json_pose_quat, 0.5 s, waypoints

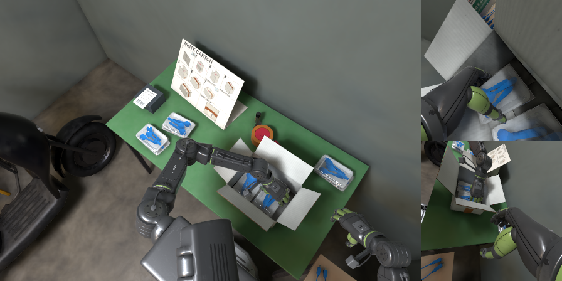R 421 -275 268, 0 1 -100, 50 87 1, 71, tips 15 4 124, 21 89 126, 4 90 125, -13 91 122, -28 92 108. L 446 -8 56, 11 9 -99, 2 100 10, 96, tips 16 12 123, 21 -105 124, 4 -103 126, -13 -104 122, -27 -96 107. Base. Camera 47 -91 1311, 32 34 -89, 63 -77 -7
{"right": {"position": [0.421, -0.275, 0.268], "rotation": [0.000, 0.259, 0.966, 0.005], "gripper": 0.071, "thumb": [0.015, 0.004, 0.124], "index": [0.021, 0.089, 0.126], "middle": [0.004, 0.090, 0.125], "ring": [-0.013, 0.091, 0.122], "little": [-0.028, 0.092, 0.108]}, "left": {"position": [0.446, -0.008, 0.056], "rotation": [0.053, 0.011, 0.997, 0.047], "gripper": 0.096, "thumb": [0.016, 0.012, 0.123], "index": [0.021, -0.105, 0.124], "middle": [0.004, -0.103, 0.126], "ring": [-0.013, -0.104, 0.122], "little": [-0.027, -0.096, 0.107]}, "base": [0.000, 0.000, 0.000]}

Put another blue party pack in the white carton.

{"right": {"gripper": 0.072, "index": [0.021, 0.090, 0.126], "little": [-0.028, 0.093, 0.108]}, "left": {"position": [0.447, -0.008, 0.032], "rotation": [0.054, 0.011, 0.997, 0.047], "gripper": 0.087, "thumb": [0.016, 0.011, 0.124], "middle": [0.004, -0.102, 0.126], "little": [-0.027, -0.097, 0.106]}}
